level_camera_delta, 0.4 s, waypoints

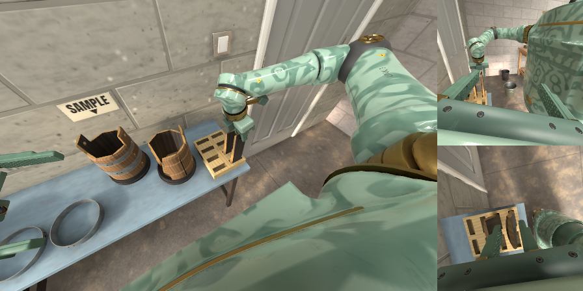R 83 409 354, 24 96 14, 51 0 -86, 32. L -253 208 66, 97 7 24, 23 19 -96, 110. Base. Head -30 53. Camera 626, 0 80 60, 100 0 0

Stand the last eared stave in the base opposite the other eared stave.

R501502500499501500477 L500500500 B500500500
